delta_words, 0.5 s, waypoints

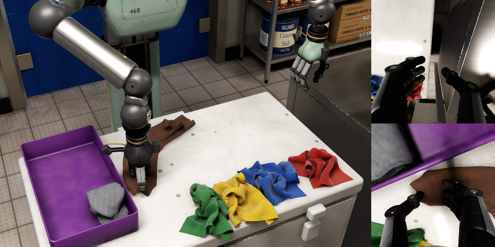R -128 909 945, -1 100 4, -14 -4 99, 37, tips 0 -28 145, 23 27 147, 0 27 147, -23 27 147. L 392 778 1260, 1 100 1, 90 -1 43, 34, tips 0 26 145, 23 -25 147, 0 -25 147, -23 -25 147. Base. Camera 1780, 0 60 80, 100 0 0

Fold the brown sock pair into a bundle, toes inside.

R left 1 down 3 away 4 tipaway 0 close 19t500511497i500492498m500492498r500491498 L right 0 close 1t500500500i500500500m500500500r500500500 B500500500
